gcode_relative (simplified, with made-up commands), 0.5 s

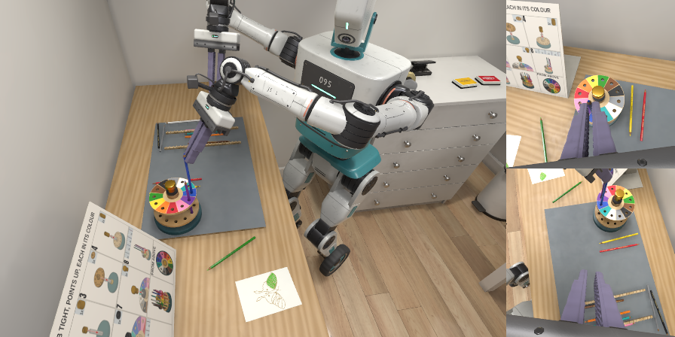R 423 -209 1158, 29 24 -93, 65 -76 1, 13. L 619 -47 1097, 55 -9 -83, -17 -99 0, 7. Base. Camera 854 503 1640, -45 -54 -71, -78 63 2

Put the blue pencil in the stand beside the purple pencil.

T2 G91 G1 X1.0 Y-0.9 Z-44.7 A-0.4 B0.2 C0.0 S0.3
